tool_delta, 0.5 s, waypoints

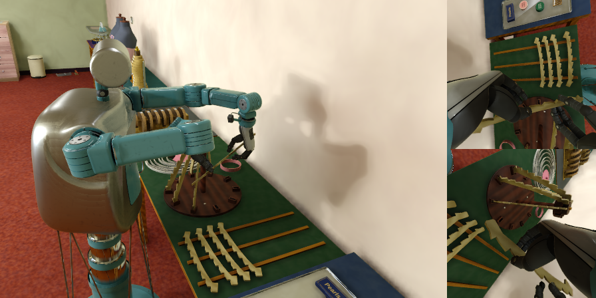R -27 658 1168, 70 68 -24, -9 41 91, 20, tips 15 30 125, 21 64 125, 4 65 126. L 60 592 1183, -58 74 33, -69 -67 29, 17, tips 15 -31 124, 21 -63 125, 4 -63 126. Base. Camera 950, 2 44 90, 100 -4 0

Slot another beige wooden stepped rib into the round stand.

R500500500500500500485t502516495i500490497m500493497 L500501534499501502489t500495500i500505500m501506500 B500500500
